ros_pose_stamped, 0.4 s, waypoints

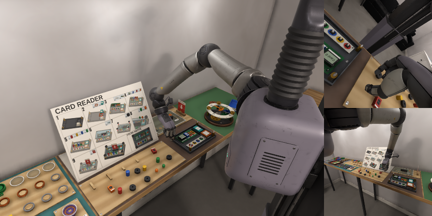R 369 -318 65, -1 0 -100, -81 59 0, 18, tips 13 18 104, 13 61 105, 5 37 62, -8 34 55. Base. Camera 170 487 724, 25 -82 -52, -94 -32 6
pose: {position: {x: 0.3692, y: -0.3180, z: 0.0654}, orientation: {x: 0.452, y: -0.892, z: 0.001, w: 0.004}}
gripper: {position: 0.0179}
thumb: {thumb_x: 0.0128, thumb_y: 0.0183, thumb_z: 0.1045}
index: {index_x: 0.0125, index_y: 0.0610, index_z: 0.1053}
middle: {middle_x: 0.0051, middle_y: 0.0365, middle_z: 0.0624}
ring: {ring_x: -0.0082, ring_y: 0.0338, ring_z: 0.0552}
base: {forward: 0.0000, left: 0.0000, turn_left: 0.000}

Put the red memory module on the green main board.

pose: {position: {x: 0.4181, y: -0.2633, z: 0.0474}, orientation: {x: 0.419, y: -0.908, z: -0.002, w: -0.002}}
gripper: {position: 0.0176}
thumb: {thumb_x: 0.0129, thumb_y: 0.0182, thumb_z: 0.1047}
index: {index_x: 0.0124, index_y: 0.0611, index_z: 0.1054}
middle: {middle_x: 0.0048, middle_y: 0.0370, middle_z: 0.0617}
ring: {ring_x: -0.0082, ring_y: 0.0338, ring_z: 0.0542}
base: {forward: -0.0003, left: -0.0003, turn_left: 0.000}
